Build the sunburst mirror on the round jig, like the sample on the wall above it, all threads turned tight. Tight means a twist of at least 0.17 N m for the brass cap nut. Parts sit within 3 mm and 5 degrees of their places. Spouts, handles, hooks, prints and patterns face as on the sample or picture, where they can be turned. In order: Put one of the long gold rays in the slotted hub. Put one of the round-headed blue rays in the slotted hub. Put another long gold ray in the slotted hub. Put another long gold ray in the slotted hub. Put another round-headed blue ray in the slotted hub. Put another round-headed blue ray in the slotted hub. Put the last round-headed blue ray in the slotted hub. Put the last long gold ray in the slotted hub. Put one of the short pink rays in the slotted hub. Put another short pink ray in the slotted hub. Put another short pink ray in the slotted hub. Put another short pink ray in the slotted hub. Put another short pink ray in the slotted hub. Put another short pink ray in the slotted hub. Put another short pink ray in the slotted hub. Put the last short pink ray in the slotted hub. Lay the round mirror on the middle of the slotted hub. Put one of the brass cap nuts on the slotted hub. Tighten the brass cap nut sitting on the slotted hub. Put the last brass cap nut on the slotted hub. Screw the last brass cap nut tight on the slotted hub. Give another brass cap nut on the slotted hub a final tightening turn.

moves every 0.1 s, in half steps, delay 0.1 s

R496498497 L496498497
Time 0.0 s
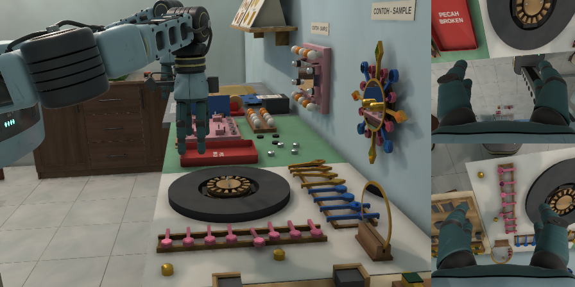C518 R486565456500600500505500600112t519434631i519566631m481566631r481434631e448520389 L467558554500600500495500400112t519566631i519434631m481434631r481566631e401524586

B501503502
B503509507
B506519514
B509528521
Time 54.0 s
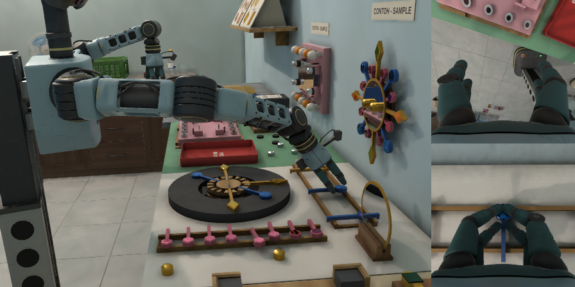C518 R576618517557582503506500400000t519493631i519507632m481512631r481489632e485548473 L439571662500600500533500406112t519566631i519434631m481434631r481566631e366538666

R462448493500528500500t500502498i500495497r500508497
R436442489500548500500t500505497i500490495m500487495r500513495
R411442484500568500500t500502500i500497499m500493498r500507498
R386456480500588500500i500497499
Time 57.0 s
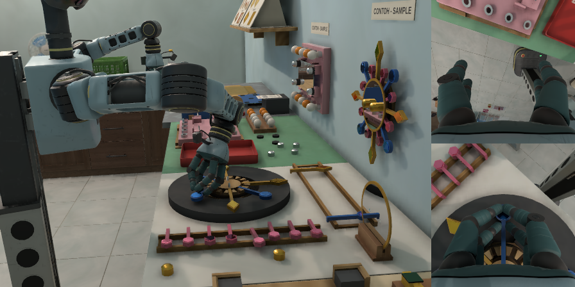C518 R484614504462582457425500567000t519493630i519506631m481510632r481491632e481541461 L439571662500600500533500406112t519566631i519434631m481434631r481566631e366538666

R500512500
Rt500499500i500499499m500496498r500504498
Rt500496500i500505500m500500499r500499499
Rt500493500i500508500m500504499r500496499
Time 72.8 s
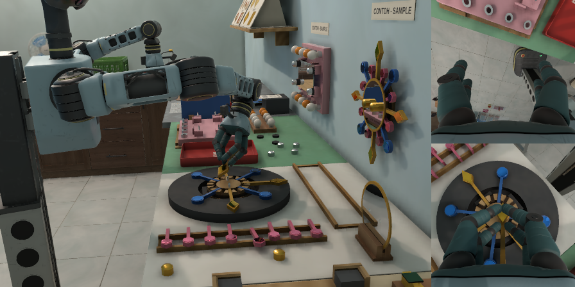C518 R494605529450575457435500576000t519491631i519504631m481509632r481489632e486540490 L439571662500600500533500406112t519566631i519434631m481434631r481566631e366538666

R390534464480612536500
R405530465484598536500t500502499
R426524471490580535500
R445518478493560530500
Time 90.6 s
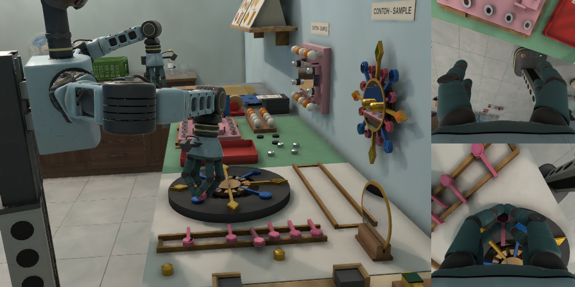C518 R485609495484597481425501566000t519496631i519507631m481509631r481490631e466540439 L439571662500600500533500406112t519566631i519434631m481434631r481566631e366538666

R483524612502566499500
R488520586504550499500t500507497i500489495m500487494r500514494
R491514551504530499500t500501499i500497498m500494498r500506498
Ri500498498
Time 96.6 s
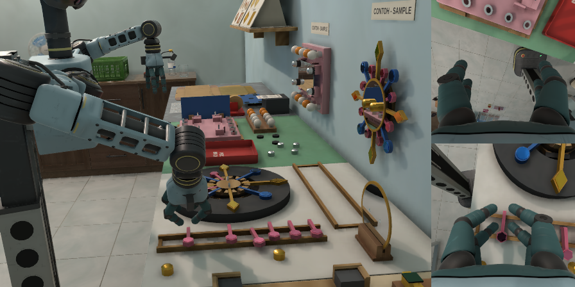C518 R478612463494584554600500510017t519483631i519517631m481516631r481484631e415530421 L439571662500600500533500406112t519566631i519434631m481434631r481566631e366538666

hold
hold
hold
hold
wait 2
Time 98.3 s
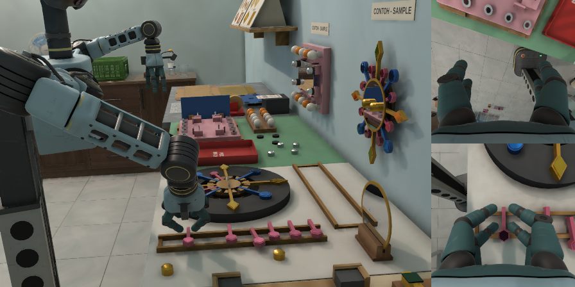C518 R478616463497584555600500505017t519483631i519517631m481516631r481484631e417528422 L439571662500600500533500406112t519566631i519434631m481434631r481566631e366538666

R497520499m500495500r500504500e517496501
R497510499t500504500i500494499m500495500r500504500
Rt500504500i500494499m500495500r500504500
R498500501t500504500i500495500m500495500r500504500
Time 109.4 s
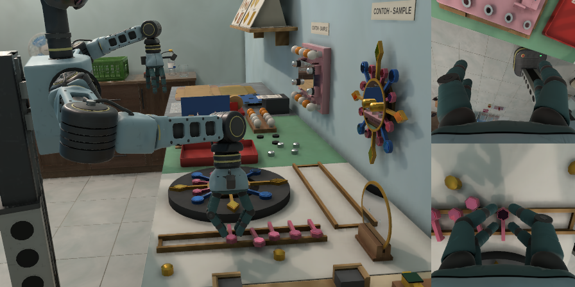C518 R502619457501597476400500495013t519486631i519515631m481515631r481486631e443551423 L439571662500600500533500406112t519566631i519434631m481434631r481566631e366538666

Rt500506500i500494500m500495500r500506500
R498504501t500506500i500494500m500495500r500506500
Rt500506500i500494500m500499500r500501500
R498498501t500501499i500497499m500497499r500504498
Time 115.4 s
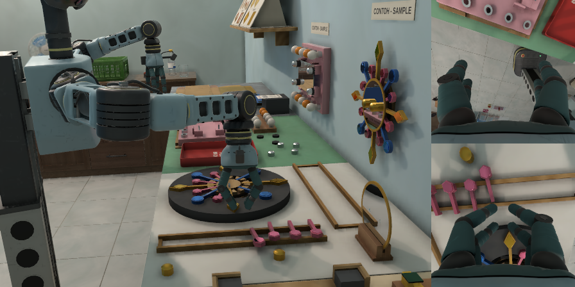C518 R511610467500597477400499496017t519483631i519516631m481516631r481483631e454546429 L439571662500600500533500406112t519566631i519434631m481434631r481566631e366538666

R536522402497470499500
R527520426497478499500
R515514455497486499500
R508506479
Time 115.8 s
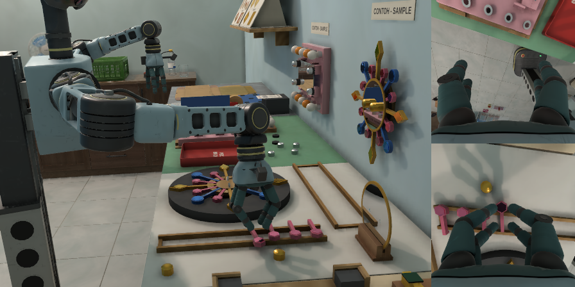C518 R516613453504597477402499482017t519483631i519516631m481516631r481483631e450548426 L439571662500600500533500406112t519566631i519434631m481434631r481566631e366538666

hold
R500500500499500498500
R498500501
hold
hold
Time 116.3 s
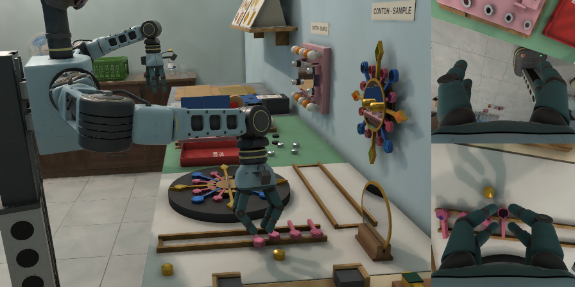C518 R517614452504597476402500481017t519483631i519516631m481516631r481483631e449548426 L439571662500600500533500406112t519566631i519434631m481434631r481566631e366538666

hold
hold
R498498501
hold
R499498503
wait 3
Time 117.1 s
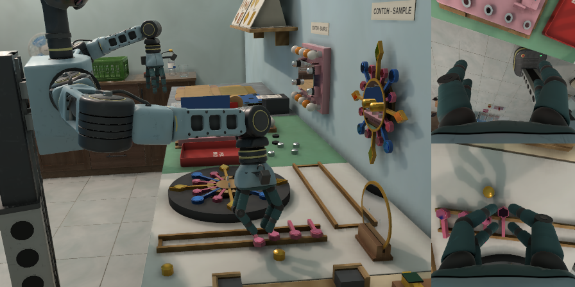C518 R517614452504597476402500481017t519483631i519516631m481516631r481483631e449548426 L439571662500600500533500406112t519566631i519434631m481434631r481566631e366538666

R497510505
R497522509
R497532509
R496532506t500506500i500495500m500495500r500506500
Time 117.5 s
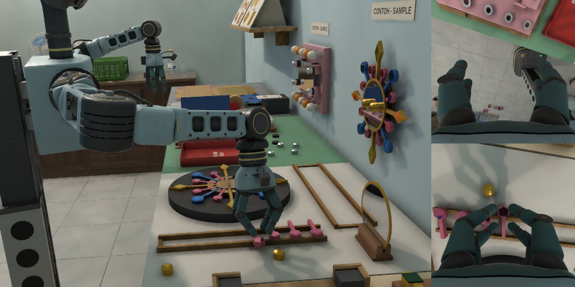C518 R517617454504597476402500481017t519483631i519516631m481516631r481483631e450548427 L439571662500600500533500406112t519566631i519434631m481434631r481566631e366538666

R496526501
R497518499i500495500m500495500
Rt500506500i500495500m500495500r500506500
R498504501t500506500i500495500m500495500r500506500
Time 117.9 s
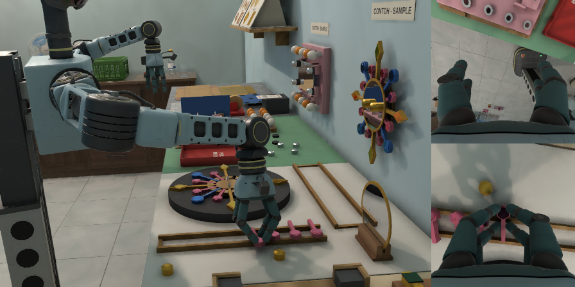C518 R516620454504597476402500481006t519490631i519511631m481512631r481489632e451548427 L439571662500600500533500406112t519566631i519434631m481434631r481566631e366538666

Rt500506500i500495500m500499500r500501500
R499502498t500502499i500498499m500498499r500503498
R499492498t500504497i500492496m500492496r500509495
R498478501t500507496i500487494m500486494r500516493
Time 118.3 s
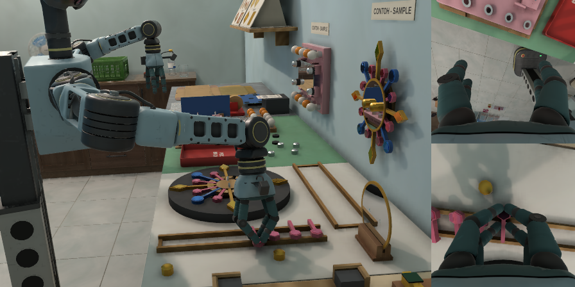C518 R516620454504597476402500481000t519494631i519509631m481511631r481490631e451548427 L439571662500600500533500406112t519566631i519434631m481434631r481566631e366538666

R497460516500498500500t500510495i500485492m500483492r500518492
R495448537500496500500t500509496
R494442565500492500500e521482514
R491442591500488500500e536474522 Le499496498
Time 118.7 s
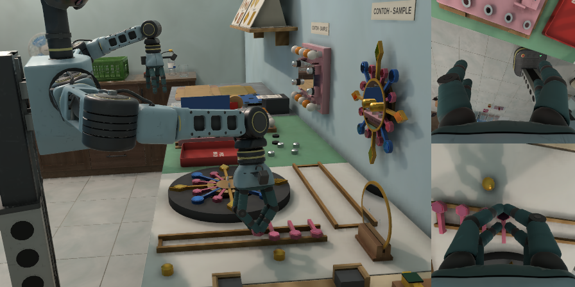C518 R516613459505597476402500479000t519495630i519507630m481510631r481491631e452547428 L439571662500600500533500406112t519566631i519434631m481434631r481566631e366538666

R490458614500484500500e550470532
R488476632500480500500e566466550
R487496643500480500500
R486510647500480500500
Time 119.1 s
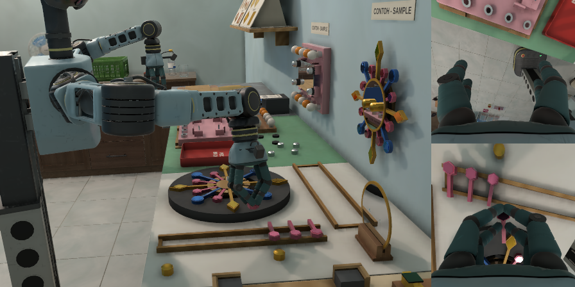C518 R515608479508597476405500469000t519495630i519507630m481510631r481491631e461542435 L439571662500600500533500406112t519566631i519434631m481434631r481566631e366538666

R485520637503480501500
R487524622503482501500
R489524596503486501500
R492522574502490499500
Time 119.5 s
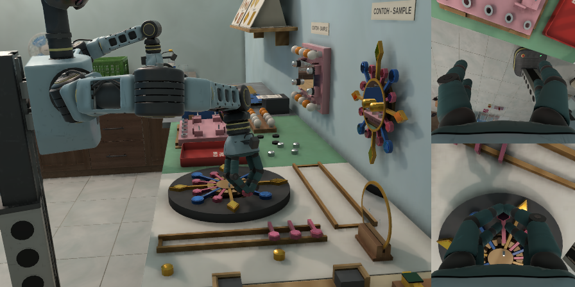C518 R513611500510597477409499459000t519495630i519507630m481510631r481491631e473539447 L439571662500600500533500406112t519566631i519434631m481434631r481566631e366538666

R495514544502494499500
hold
hold
Rr500517492
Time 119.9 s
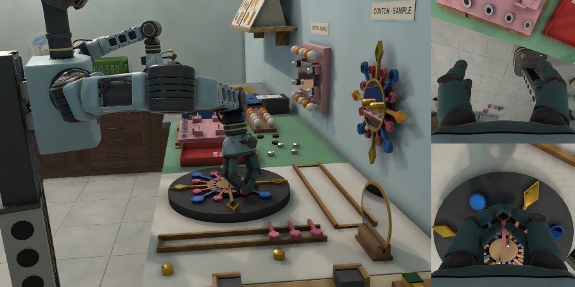C518 R513613506510597478410500457000t519495630i519507630m481510631r481491631e476539451 L439571662500600500533500406112t519566631i519434631m481434631r481566631e366538666

hold
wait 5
R499500496
hold
hold
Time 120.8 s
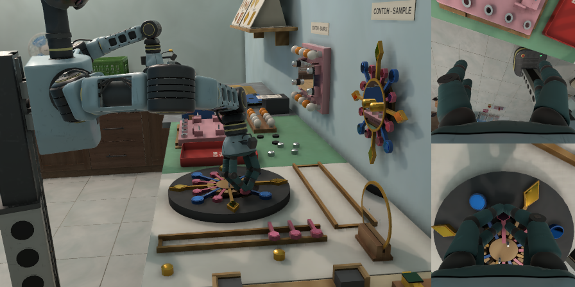C518 R513613506510597478410500457000t519495630i519507630m481510631r481491631e475539451 L439571662500600500533500406112t519566631i519434631m481434631r481566631e366538666

hold
hold
R499506498500502500500
R499512498500504500500
R499518496
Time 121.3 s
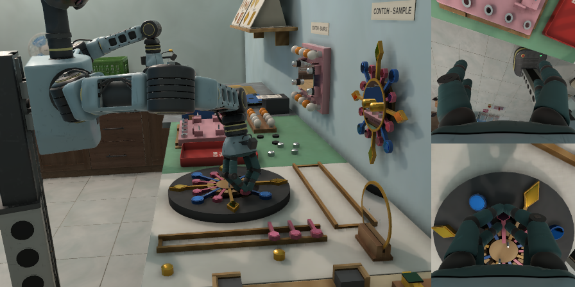C518 R513614505510597478409500458000t519495630i519507630m481510631r481491631e476540451 L439571662500600500533500406112t519566631i519434631m481434631r481566631e366538666

R499520496e504500507
R497518499
R497512499t499506497i500490495m500488495r500513494
R497506499t500502499i500496498m500496498r500504498
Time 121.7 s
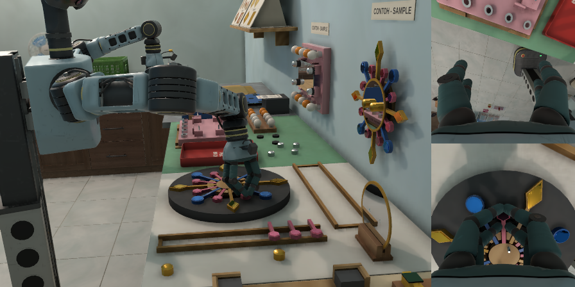C518 R513617505510597478409500459000t519495630i519507630m481510631r481491631e476540452 L439571662500600500533500406112t519566631i519434631m481434631r481566631e366538666

Rt500499500i500501500m500501500r500499500
Rt500497500i500503500m500503500r500497500
Rt500496500i500503500m500504500r500496500
hold
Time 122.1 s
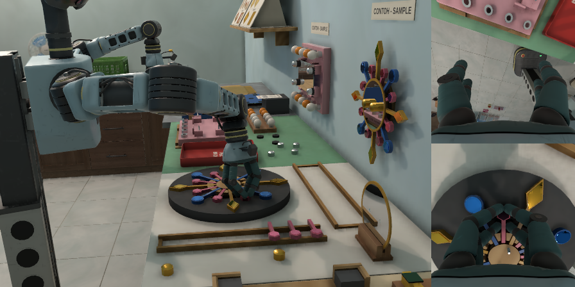C518 R513617505510597478409500459001t519492630i519509630m481513631r481489631e476540451 L439571662500600500533500406112t519566631i519434631m481434631r481566631e366538666

Rt500496500i500502500m500501500r500498500
Rt500496501i500502501m500499500
hold
R497496499i500502501
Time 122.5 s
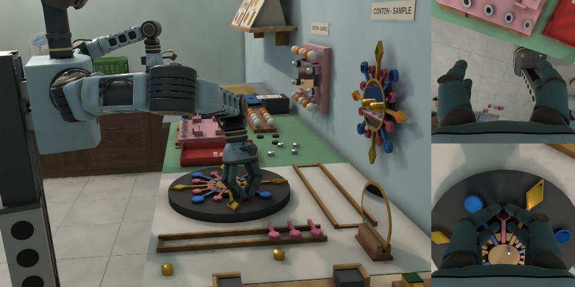C518 R513617505510597478409500459007t519488631i519512631m481513631r481487631e476540451 L439571662500600500533500406112t519566631i519434631m481434631r481566631e366538666

R497490499
R497480499i500501500
R499472498t499496500i500504500m500503500r500497500
R499466498
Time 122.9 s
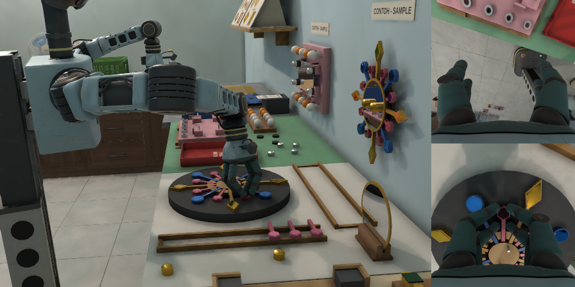C518 R513615505510597478409500459010t519487631i519513631m481513631r481486631e476539451 L439571662500600500533500406112t519566631i519434631m481434631r481566631e366538666

R501462496m500503500
R507466483500504500500
R516474465500508500500
R529484440500514500500
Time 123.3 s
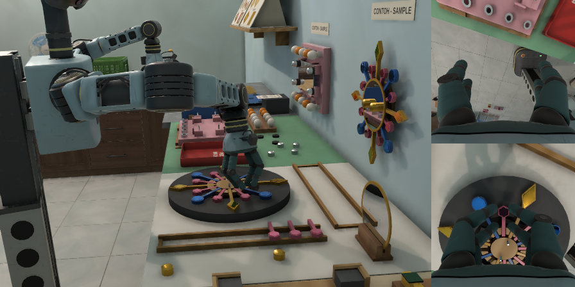C518 R515609502509597478408500461016t518484631i519516631m481516631r481484631e474538449 L439571662500600500533500406112t519566631i519434631m481434631r481566631e366538666

R541492418500520500500
R553496395500524500500
R562500377500528500500
R567506367500532500500e476506472
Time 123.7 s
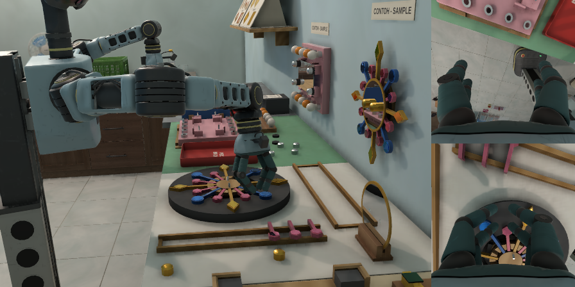C518 R522608488506597477404500472016t518484631i519516631m481516631r481484631e470540443 L439571662500600500533500406112t519566631i519434631m481434631r481566631e366538666

R568512365499532498500
R563518375497530499500
R555522390497526499500
R543522413497520499500
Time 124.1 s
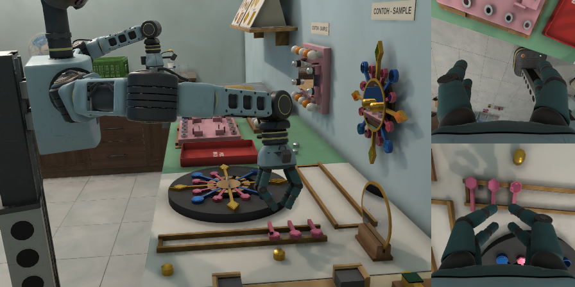C518 R533611467502597477401499489016t518484631i519516631m481516631r481484631e468541441 L439571662500600500533500406112t519566631i519434631m481434631r481566631e366538666

R533518433499516498500
R519512460
R508504480
hold
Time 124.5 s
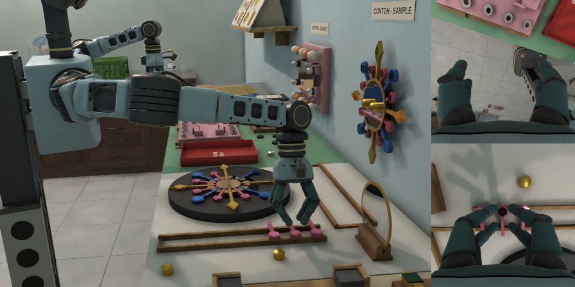C518 R537614459500597477400499496016t518484631i519516631m481516631r481484631e469543441 L439571662500600500533500406112t519566631i519434631m481434631r481566631e366538666

R497500499497500499500
hold
hold
hold
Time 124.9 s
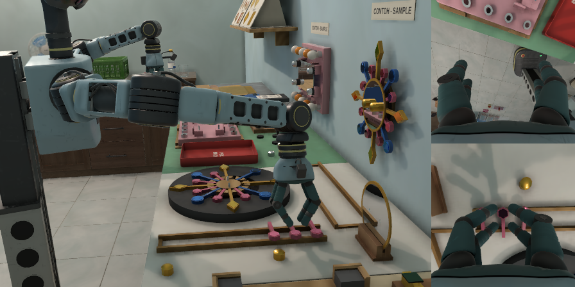C518 R537614458501597476400500496016t518484631i519516631m481516631r481484631e469543441 L439571662500600500533500406112t519566631i519434631m481434631r481566631e366538666

hold
hold
R498498501
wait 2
R498510501
R498522501500498500500
R498532501
